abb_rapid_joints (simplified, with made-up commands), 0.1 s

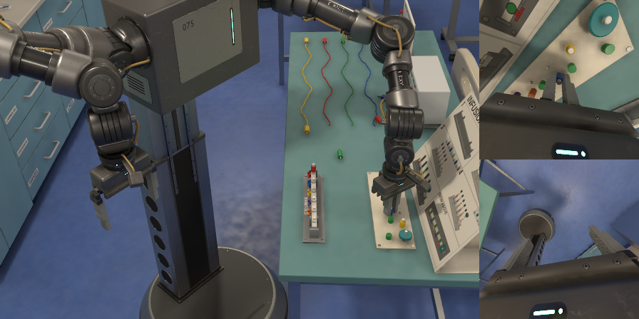R joints -19 123 17 139 -62 16 153, 334 -425 342, 0 0 -100, 0 -100 0, 110. L joints 77 20 -114 71 -59 -3 -53, 562 219 25, 0 0 -100, -27 -96 0, 13. Torso joints 893. Camera 1141 -854 1138, -58 53 -62, 71 70 -6
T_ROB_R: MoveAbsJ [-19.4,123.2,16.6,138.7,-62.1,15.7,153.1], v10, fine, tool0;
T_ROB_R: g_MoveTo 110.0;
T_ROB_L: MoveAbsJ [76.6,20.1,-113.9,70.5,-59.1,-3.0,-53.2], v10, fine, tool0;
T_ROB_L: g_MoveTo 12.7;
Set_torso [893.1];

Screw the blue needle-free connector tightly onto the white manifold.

T_ROB_R: MoveAbsJ [-19.4,123.2,16.6,138.7,-62.1,15.7,153.2], v10, fine, tool0;
T_ROB_L: MoveAbsJ [77.8,20.8,-113.4,72.4,-60.2,-3.0,-52.3], v80, fine, tool0;
T_ROB_L: g_MoveTo 0.0;
